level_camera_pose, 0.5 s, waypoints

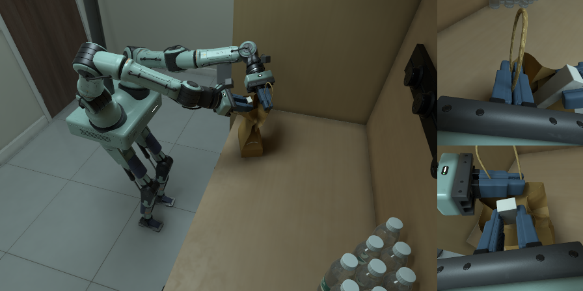R 96 588 834, 84 42 35, 27 24 -93, 22. L 171 597 841, 27 48 -83, -96 7 -27, 6. Camera 801, 0 68 73, 100 0 0
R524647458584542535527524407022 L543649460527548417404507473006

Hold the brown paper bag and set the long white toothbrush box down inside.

R525651459585540535527524407017 L543649460527548417404507473000
